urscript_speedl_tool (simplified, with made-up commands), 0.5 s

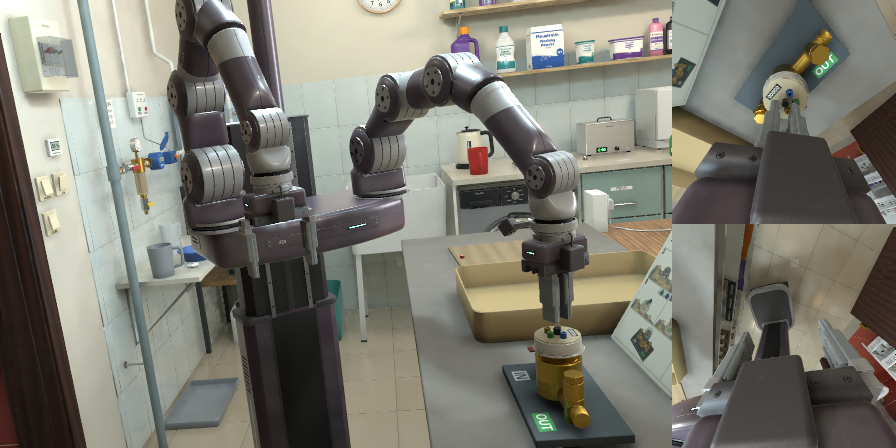R -119 262 1020, 0 100 0, -89 0 -45, 94. L 315 375 958, 0 100 0, -90 -1 -44, 16. Base. Camera 1394, -2 20 98, 99 11 0

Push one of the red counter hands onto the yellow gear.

right: speedl(in_tool([-0.001, -0.001, 0.000, 0.00, 0.00, 0.00]), a=5)
right: rq_move(0)
left: speedl(in_tool([-0.186, -0.165, -0.002, 0.00, 0.00, 0.05]), a=5)
left: rq_move(213)
set_base([0.000, 0.000, 0.000])
